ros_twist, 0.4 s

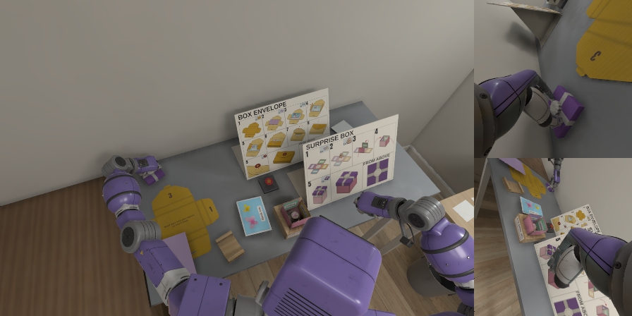R 461 -251 207, 27 -12 -96, 38 93 -1, 0, tips 21 44 80, 18 48 125, 6 43 75, -10 40 66. L 592 565 34, 30 22 -93, -59 81 0, 28, tips 14 -17 125, 15 -76 125, 6 -44 75, -10 -40 67. Base. Camera 15 102 1080, 56 9 -83, 16 -99 0

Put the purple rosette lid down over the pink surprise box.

right_twist: {linear: {x: 0.000, y: 0.000, z: 0.000}, angular: {x: 0.00, y: 0.00, z: 0.00}}
right_gripper: {position: 0.000}
right_thumb: {thumb_x: 0.000, thumb_y: 0.000, thumb_z: 0.000}
right_index: {index_x: 0.000, index_y: 0.000, index_z: 0.000}
right_middle: {middle_x: 0.000, middle_y: 0.000, middle_z: 0.000}
right_ring: {ring_x: 0.000, ring_y: 0.000, ring_z: 0.000}
left_twist: {linear: {x: 0.000, y: 0.000, z: 0.000}, angular: {x: 0.00, y: 0.00, z: 0.00}}
left_gripper: {position: 0.023}
left_thumb: {thumb_x: 0.000, thumb_y: -0.009, thumb_z: -0.001}
left_index: {index_x: 0.000, index_y: 0.008, index_z: -0.002}
left_middle: {middle_x: 0.000, middle_y: 0.000, middle_z: 0.000}
left_ring: {ring_x: 0.000, ring_y: 0.000, ring_z: 0.000}
cmd_vel: {linear: {x: 0.000, y: 0.000}, angular: {z: 0.000}}
